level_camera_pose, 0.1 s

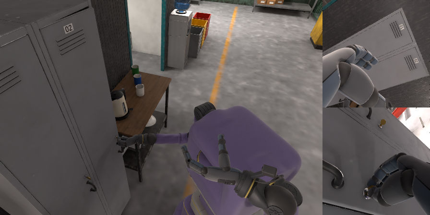R -248 1009 810, -90 2 43, -42 -29 -86, 0, tips 17 34 105, 26 47 107, 7 47 107. L 119 426 324, -28 -17 94, 94 -26 24, 83, tips 17 11 104, 26 -92 107, 7 -92 107. Camera 2018, 1 67 74, 100 -2 0
R438752452410502543458471414000t500500500i500500500m500500500 L530606331472483594594474524083t500500500i500500500m500500500

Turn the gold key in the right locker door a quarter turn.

R438752452410502543465439429000t503524488i500482489m500490495 L530606331472483594594475524083
